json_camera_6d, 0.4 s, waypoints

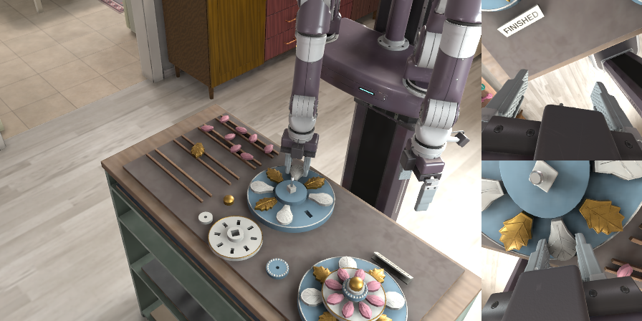R 160 24 1363, 0 74 67, -96 -18 20, 40. L 404 69 1126, 0 75 66, -12 -66 75, 94. Base. Camera 1834, 0 -75 -66
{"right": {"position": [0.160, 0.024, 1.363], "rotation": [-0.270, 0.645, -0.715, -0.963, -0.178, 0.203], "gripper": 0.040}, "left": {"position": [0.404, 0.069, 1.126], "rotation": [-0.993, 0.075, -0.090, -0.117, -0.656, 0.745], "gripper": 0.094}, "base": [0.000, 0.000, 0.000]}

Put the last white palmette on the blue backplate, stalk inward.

{"right": {"position": [0.160, 0.030, 1.369], "rotation": [-0.269, 0.644, -0.716, -0.963, -0.178, 0.203], "gripper": 0.035}, "left": {"position": [0.404, 0.068, 1.127], "rotation": [-0.993, 0.076, -0.089, -0.117, -0.656, 0.746], "gripper": 0.094}, "base": [0.000, 0.000, 0.000]}
